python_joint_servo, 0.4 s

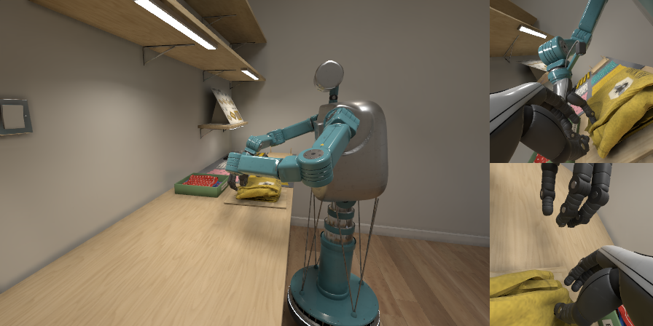R joints 76 2 -84 83 46 -66 40, 493 117 849, -5 -4 -100, 73 68 -7, 30, tips 15 26 124, 21 70 125, 4 71 125. L joints 46 64 -47 98 133 -55 -78, 462 215 912, 9 -49 -87, -15 85 -50, 27, tips 16 -26 124, 21 -68 125, 4 -68 125. Torso joints 269. Base. Camera 245 1210 1220, 20 -96 -22, -98 -20 1
right.servo_j([1.329, 0.040, -1.461, 1.444, 0.802, -1.144, 0.701])
right.gripper.move(0.030)
right.move_thumb(0.015, 0.026, 0.124)
right.move_index(0.021, 0.070, 0.125)
right.move_middle(0.004, 0.071, 0.125)
left.servo_j([0.797, 1.114, -0.813, 1.714, 2.317, -0.959, -1.359])
left.gripper.move(0.027)
left.move_thumb(0.016, -0.026, 0.124)
left.move_index(0.021, -0.068, 0.125)
left.move_middle(0.004, -0.068, 0.125)
torso.move(0.269)
base.move(0.000, 0.000, 0.000)

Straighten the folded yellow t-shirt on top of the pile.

right.servo_j([1.331, 0.044, -1.460, 1.452, 0.815, -1.160, 0.697])
right.gripper.move(0.020)
right.move_thumb(0.015, 0.030, 0.124)
right.move_index(0.021, 0.064, 0.125)
right.move_middle(0.004, 0.064, 0.125)
left.move_thumb(0.015, -0.026, 0.124)
left.move_index(0.021, -0.068, 0.126)
